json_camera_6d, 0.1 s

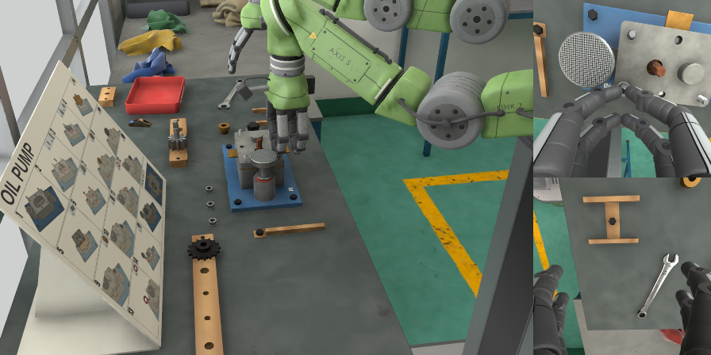R -10 -273 1339, 2 84 54, -99 9 -10, 126, tips 18 -74 147, 18 74 146, -18 74 147, -18 -75 147. L 38 -58 1043, 1 84 54, -25 -52 82, 2, tips 19 10 147, 18 -8 147, -18 -8 147, -18 6 147. Base. Camera 606, -2 -84 -54
{"right": {"position": [-0.010, -0.273, 1.339], "rotation": [0.133, 0.535, -0.835, -0.991, 0.087, -0.102], "gripper": 0.126, "thumb": [0.018, -0.074, 0.147], "index": [0.018, 0.074, 0.146], "middle": [-0.018, 0.074, 0.147], "ring": [-0.018, -0.075, 0.147]}, "left": {"position": [0.038, -0.058, 1.043], "rotation": [-0.969, 0.143, -0.202, -0.248, -0.520, 0.817], "gripper": 0.002, "thumb": [0.019, 0.010, 0.147], "index": [0.018, -0.008, 0.147], "middle": [-0.018, -0.008, 0.147], "ring": [-0.018, 0.006, 0.147]}, "base": [0.000, 0.000, 0.000]}

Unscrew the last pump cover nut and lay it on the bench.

{"right": {"position": [-0.011, -0.273, 1.339], "rotation": [0.133, 0.534, -0.835, -0.991, 0.087, -0.102], "gripper": 0.126, "thumb": [0.018, -0.074, 0.146], "index": [0.018, 0.074, 0.147], "middle": [-0.018, 0.074, 0.147], "ring": [-0.018, -0.074, 0.147]}, "left": {"position": [0.038, -0.057, 1.044], "rotation": [-0.965, 0.155, -0.209, -0.260, -0.519, 0.814], "gripper": 0.000, "thumb": [0.019, 0.002, 0.144], "index": [0.018, 0.001, 0.143], "middle": [-0.018, 0.000, 0.143], "ring": [-0.018, -0.001, 0.143]}, "base": [0.000, 0.000, 0.000]}
